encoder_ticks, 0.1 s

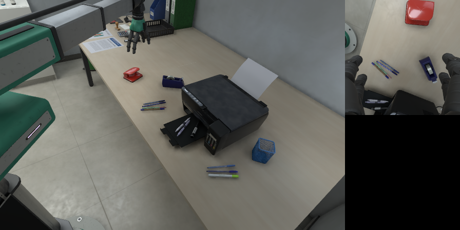R joints -81 208 208 0 -90 8, 190 886 299, 1 0 -100, 29 96 0, 126, tips 18 -74 147, 18 74 147, -18 74 147, -18 -74 147. Torso joints 965. Camera 543 -143 816, -8 71 -70, 98 19 9
1125,208,208,2044,1023,2139,126,18,-74,147,18,74,147,-18,74,147,-18,-74,147,965

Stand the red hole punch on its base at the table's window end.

1090,229,229,2044,1023,2208,126,18,-74,147,18,74,147,-18,74,147,-18,-74,147,965
